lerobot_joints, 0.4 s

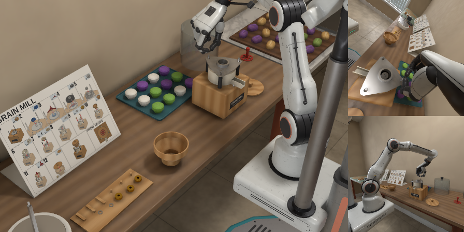R joints 31 26 77 -2 111 -151, 577 -173 226, 0 0 -100, 17 99 0, 0, tips 24 51 155, 26 81 157, 9 63 90, -15 61 80, -31 60 72. Torso joints 456. Base. Camera -419 1211 1275, 50 -59 -63, -76 -65 1
{"j1.pos": 30.8, "j2.pos": 26.2, "j3.pos": 77.4, "j4.pos": -2.2, "j5.pos": 111.3, "j6.pos": -151.2, "grip.pos": 0, "thumb_x.pos": 24.5, "thumb_y.pos": 51.4, "thumb_z.pos": 154.5, "index_x.pos": 25.9, "index_y.pos": 81.3, "index_z.pos": 156.9, "middle_x.pos": 9.4, "middle_y.pos": 63.4, "middle_z.pos": 89.9, "ring_x.pos": -14.5, "ring_y.pos": 60.5, "ring_z.pos": 79.8, "little_x.pos": -31.2, "little_y.pos": 59.6, "little_z.pos": 72.3, "t1.pos": 455.8, "forward.pos": 0.0, "left.pos": 0.0, "turn_left.pos": 0.0}

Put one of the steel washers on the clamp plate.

{"j1.pos": 31.0, "j2.pos": 26.9, "j3.pos": 79.2, "j4.pos": -0.4, "j5.pos": 108.4, "j6.pos": -151.4, "grip.pos": 0, "thumb_x.pos": 25.2, "thumb_y.pos": 56.5, "thumb_z.pos": 152.2, "index_x.pos": 26.8, "index_y.pos": 76.0, "index_z.pos": 154.4, "middle_x.pos": 9.4, "middle_y.pos": 63.5, "middle_z.pos": 90.0, "ring_x.pos": -14.9, "ring_y.pos": 60.9, "ring_z.pos": 79.7, "little_x.pos": -30.6, "little_y.pos": 59.5, "little_z.pos": 72.1, "t1.pos": 455.8, "forward.pos": 0.2, "left.pos": 0.0, "turn_left.pos": 0.0}
